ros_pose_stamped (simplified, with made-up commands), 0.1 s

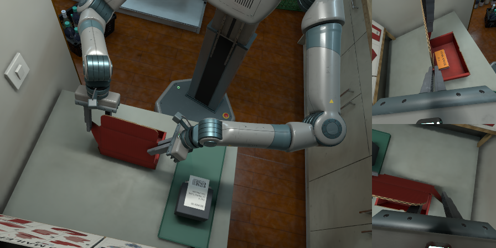R 712 -161 1015, 31 10 -94, 37 -93 3, 51. L 667 37 1005, 29 -55 -78, -95 -22 -20, 6. Base. Camera 960 188 1909, -44 -10 -89, -51 85 15
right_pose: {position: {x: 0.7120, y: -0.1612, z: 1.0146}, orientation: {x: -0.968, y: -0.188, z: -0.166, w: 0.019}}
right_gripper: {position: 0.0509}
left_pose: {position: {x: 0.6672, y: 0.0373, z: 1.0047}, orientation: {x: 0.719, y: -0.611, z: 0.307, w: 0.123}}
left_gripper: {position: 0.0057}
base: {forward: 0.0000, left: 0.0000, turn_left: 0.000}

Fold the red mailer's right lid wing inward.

right_pose: {position: {x: 0.7099, y: -0.1626, z: 1.0129}, orientation: {x: -0.976, y: -0.139, z: -0.166, w: 0.026}}
right_gripper: {position: 0.0505}
left_pose: {position: {x: 0.6666, y: 0.0374, z: 1.0026}, orientation: {x: 0.720, y: -0.612, z: 0.304, w: 0.125}}
left_gripper: {position: 0.0000}
base: {forward: 0.0001, left: -0.0002, turn_left: 0.000}
